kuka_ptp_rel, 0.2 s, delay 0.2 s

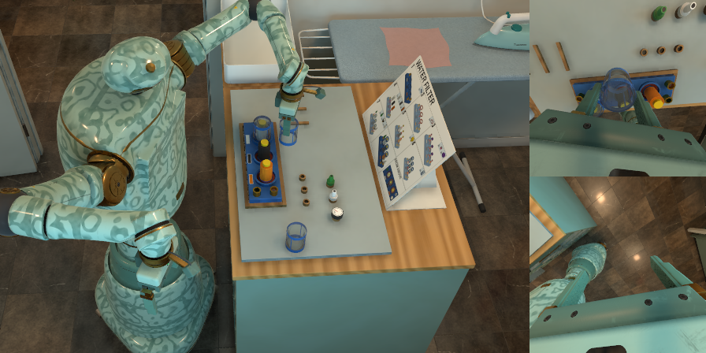R joints 27 128 -10 112 163 -109 46, 306 -456 1232, 0 0 -100, 0 -100 0, 110. L joints 120 58 -113 119 130 -99 90, 411 267 1061, 0 1 -100, 3 -100 -1, 56. Torso joints 356. Base. Camera 673 -1069 2427, -15 62 -77, 96 27 3

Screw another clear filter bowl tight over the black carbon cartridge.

L: PTP_REL {A1 6.11, A2 -1.42, A3 -2.87, A4 3.83, A5 3.47, A6 1.04, A7 20.60}
L: GRIP(52.5)
